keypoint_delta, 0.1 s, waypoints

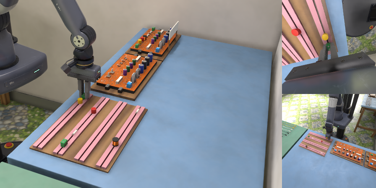R -167 671 1081, -1 100 0, -94 -1 34, 12. Base. Camera 696, 3 52 85, 100 -6 0

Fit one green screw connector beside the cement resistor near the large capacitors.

R501455503490500503512500495 B500501500
